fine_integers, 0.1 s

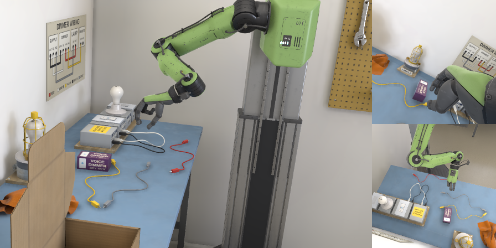R 260 -494 187, 8 -30 -95, -17 -94 29, 22, tips 15 28 124, 23 66 126, 6 65 125, -10 40 66. Base. Camera 1876 -330 701, -95 -1 -30, -4 100 9
25958,-49429,18723,28266,-2188,1463,2201,1503,2823,12404,2338,6553,12562,624,6494,12498,-1009,4046,6566,0,0,0

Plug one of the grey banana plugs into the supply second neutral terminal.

22721,-48880,14068,29011,-1658,-133,2222,1460,2810,12408,2336,6559,12560,626,6501,12496,-1011,4045,6576,0,0,0
